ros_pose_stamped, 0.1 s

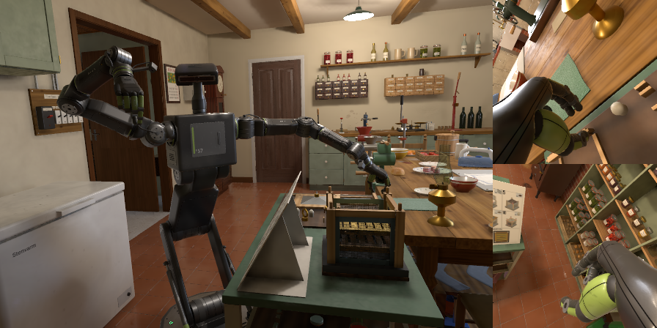R 375 -356 487, 0 0 -100, 100 0 0, 22, tips 15 21 124, 15 72 125, 6 43 74, -10 40 66, -21 39 60. L 427 709 97, -18 18 -97, -71 -70 0, 30, tips 15 -24 124, 24 -69 125, 6 -70 126, -10 -40 66, -22 -39 59. Base. Camera 1416 -597 514, -85 50 -17, 52 85 -4
right_pose: {position: {x: 0.3753, y: -0.3564, z: 0.4873}, orientation: {x: -0.707, y: -0.707, z: 0.000, w: 0.001}}
right_gripper: {position: 0.0216}
right_thumb: {thumb_x: 0.0146, thumb_y: 0.0211, thumb_z: 0.1242}
right_index: {index_x: 0.0152, index_y: 0.0720, index_z: 0.1251}
right_middle: {middle_x: 0.0060, middle_y: 0.0435, middle_z: 0.0744}
right_ring: {ring_x: -0.0100, ring_y: 0.0401, ring_z: 0.0659}
right_little: {little_x: -0.0213, little_y: 0.0393, little_z: 0.0595}
left_pose: {position: {x: 0.4271, y: 0.7088, z: 0.0974}, orientation: {x: -0.914, y: 0.384, z: 0.120, w: 0.050}}
left_gripper: {position: 0.0304}
left_thumb: {thumb_x: 0.0150, thumb_y: -0.0241, thumb_z: 0.1245}
left_index: {index_x: 0.0238, index_y: -0.0692, index_z: 0.1252}
left_middle: {middle_x: 0.0064, middle_y: -0.0697, middle_z: 0.1255}
left_ring: {ring_x: -0.0098, ring_y: -0.0402, ring_z: 0.0659}
left_little: {little_x: -0.0217, little_y: -0.0394, little_z: 0.0591}
base: {forward: 0.0000, left: 0.0000, turn_left: 0.000}

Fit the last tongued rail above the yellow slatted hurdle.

right_pose: {position: {x: 0.3750, y: -0.3563, z: 0.4874}, orientation: {x: -0.707, y: -0.707, z: 0.000, w: 0.001}}
right_gripper: {position: 0.0215}
right_thumb: {thumb_x: 0.0148, thumb_y: 0.0210, thumb_z: 0.1242}
right_index: {index_x: 0.0150, index_y: 0.0722, index_z: 0.1251}
right_middle: {middle_x: 0.0060, middle_y: 0.0435, middle_z: 0.0745}
right_ring: {ring_x: -0.0101, ring_y: 0.0401, ring_z: 0.0659}
right_little: {little_x: -0.0210, little_y: 0.0393, little_z: 0.0597}
left_pose: {position: {x: 0.3857, y: 0.7571, z: 0.0820}, orientation: {x: -0.913, y: 0.383, z: 0.131, w: 0.055}}
left_thumb: {thumb_x: 0.0151, thumb_y: -0.0240, thumb_z: 0.1245}
left_index: {index_x: 0.0238, index_y: -0.0696, index_z: 0.1253}
left_middle: {middle_x: 0.0064, middle_y: -0.0704, middle_z: 0.1256}
left_ring: {ring_x: -0.0098, ring_y: -0.0405, ring_z: 0.0651}
left_little: {little_x: -0.0215, little_y: -0.0393, little_z: 0.0592}
base: {forward: 0.0001, left: -0.0003, turn_left: 0.000}
